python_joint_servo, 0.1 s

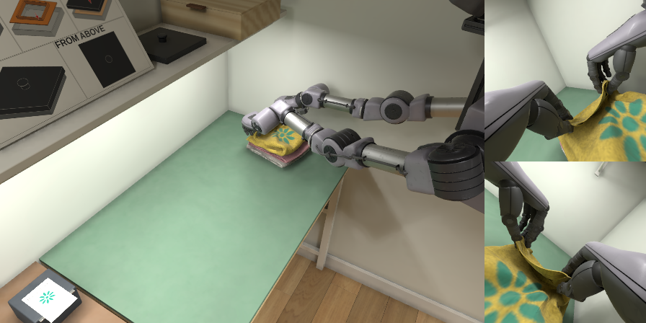R joints 65 -14 19 5 -32 -14, 805 -57 88, 27 10 -96, 90 34 29, 2, tips 15 38 125, 21 54 126, 5 55 126, -11 51 122, -29 52 109. L joints 61 -11 28 19 -39 -13, 796 59 88, 20 -31 -93, -93 24 -28, 0, tips 14 -37 126, 21 -51 126, 5 -54 127, -11 -50 122, -29 -51 109. Torso joints 468. Base. Camera -126 977 938, 59 -53 -61, -67 -74 1
right.servo_j([1.128, -0.246, 0.340, 0.086, -0.556, -0.242])
right.gripper.move(0.002)
right.move_thumb(0.015, 0.038, 0.125)
right.move_index(0.021, 0.054, 0.126)
right.move_middle(0.005, 0.055, 0.126)
right.move_ring(-0.011, 0.051, 0.122)
right.move_little(-0.029, 0.052, 0.109)
left.servo_j([1.067, -0.195, 0.491, 0.332, -0.678, -0.232])
left.gripper.move(0.000)
left.move_thumb(0.014, -0.037, 0.126)
left.move_index(0.021, -0.051, 0.126)
left.move_middle(0.005, -0.054, 0.127)
left.move_ring(-0.011, -0.050, 0.122)
left.move_little(-0.029, -0.051, 0.109)
torso.move(0.468)
base.move(0.000, 0.000, 0.000)

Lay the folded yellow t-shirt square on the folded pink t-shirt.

right.servo_j([1.081, -0.245, 0.422, 0.105, -0.552, -0.264])
right.move_thumb(0.015, 0.037, 0.124)
right.move_index(0.021, 0.057, 0.125)
right.move_middle(0.005, 0.057, 0.125)
right.move_ring(-0.012, 0.057, 0.122)
right.move_little(-0.030, 0.057, 0.109)
left.servo_j([1.031, -0.204, 0.544, 0.303, -0.653, -0.229])
left.move_thumb(0.015, -0.039, 0.124)
left.move_index(0.022, -0.059, 0.126)
left.move_middle(0.005, -0.055, 0.125)
left.move_ring(-0.011, -0.055, 0.122)
left.move_little(-0.030, -0.056, 0.109)
